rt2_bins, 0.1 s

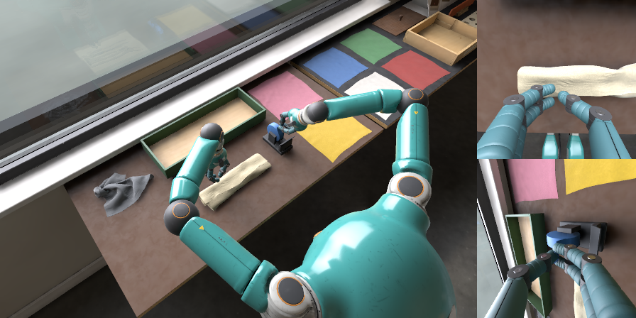R 616 -254 139, 62 2 -78, -78 -2 -62, 0, tips 0 -5 146, 12 2 147, -12 3 148. L 594 87 109, -1 -1 -100, 1 -100 1, 4, tips 0 11 146, 12 -10 147, -12 -10 147. Base. Camera -11 424 1119, 49 -35 -80, -60 -80 -2

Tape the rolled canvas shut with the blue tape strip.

0 128 128 130 128 128 128 255 128 128 128 128 128 128 128 128 128 128 128 128 128 128 128 248 128 128 128 128 128 128 128 128 128 128 128 128
